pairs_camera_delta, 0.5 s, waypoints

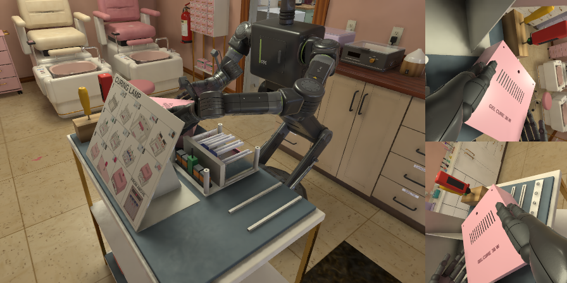R -82 -169 1101, -39 62 -68, -77 17 61, 33, tips 55 104 74, 27 146 93, 4 158 97, -18 148 93, -40 124 84. L -109 -118 996, -10 -36 93, 76 -63 -17, 33, tips 56 -103 74, 27 -146 93, 5 -158 97, -18 -148 94, -40 -123 85. Base. Camera 577, 2 -85 -53

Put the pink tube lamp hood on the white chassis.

R: position x=-5 y=-60 z=-22 rotation rx=-0.9 ry=-11.3 rz=-7.4 grip=-16 thumb thumb_x=+0 thumb_y=+0 thumb_z=+0 index index_x=+1 index_y=-5 index_z=+6 middle middle_x=+0 middle_y=-6 middle_z=+6 ring ring_x=+0 ring_y=-5 ring_z=+6 little little_x=+0 little_y=-1 little_z=+0 | L: position x=+16 y=-66 z=-11 rotation rx=+1.0 ry=-9.2 rz=-6.2 grip=-14 thumb thumb_x=-1 thumb_y=+0 thumb_z=+0 index index_x=+0 index_y=+4 index_z=+5 middle middle_x=-1 middle_y=+5 middle_z=+6 ring ring_x=+0 ring_y=+4 ring_z=+5 little little_x=+0 little_y=+0 little_z=+0 | base forward=+0 left=+0 turn_left=+0.0
